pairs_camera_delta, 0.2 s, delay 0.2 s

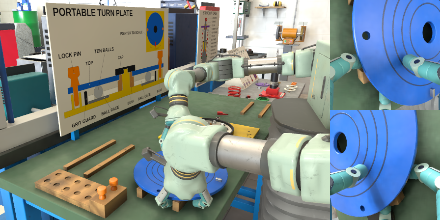R 43 134 869, -1 96 -29, 1 29 96, 55, tips 0 -35 147, 31 18 147, -31 18 147. L 41 197 670, 0 60 80, 1 -80 60, 55, tips 0 36 147, 31 -18 146, -30 -17 146. Base. Camera 424, 1 -95 -31

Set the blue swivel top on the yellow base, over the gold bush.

R: position x=+1 y=-7 z=-4 rotation rx=+0.0 ry=+0.0 rz=+0.1 grip=+1 thumb thumb_x=+0 thumb_y=+0 thumb_z=+0 index index_x=+0 index_y=+0 index_z=+0 middle middle_x=+0 middle_y=+0 middle_z=+0 | L: position x=+0 y=-7 z=-1 rotation rx=+0.0 ry=+0.0 rz=+0.0 thumb thumb_x=+0 thumb_y=+0 thumb_z=+0 index index_x=+0 index_y=+0 index_z=+0 middle middle_x=+0 middle_y=+0 middle_z=+0 | base forward=+0 left=+0 turn_left=+0.0
